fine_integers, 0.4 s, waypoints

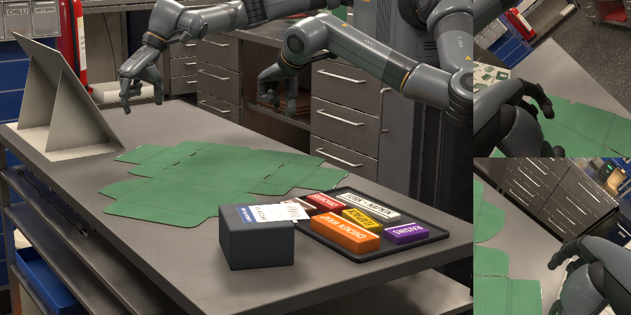R 716 -50 977, -9 -2 -100, 97 22 -9, 47, tips 17 3 123, 27 89 124, 6 44 75, -13 40 67. L 429 120 972, 1 -7 -100, -24 97 -7, 22, tips 17 -18 112, 26 -69 107, 6 -44 73, -13 -40 66. Base. Camera 1049 1726 1404, -29 -91 -30, -95 31 -1
71554,-4955,97655,-19230,-24155,1128,4679,1681,328,12265,2745,8912,12402,560,4402,7507,-1310,4029,6702,42889,11979,97249,-3844,31105,-1088,2217,1737,-1802,11186,2606,-6939,10740,560,-4398,7342,-1310,-3996,6564,0,0,0

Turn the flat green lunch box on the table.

72182,-4318,96655,-19187,-24241,1041,4681,1680,263,12323,2781,8924,12411,560,4400,7421,-1307,4096,6702,42262,11341,96449,-2664,31205,-1191,2324,1745,-1859,10824,2622,-7436,10942,560,-4395,7418,-1309,-3998,6744,3,0,2
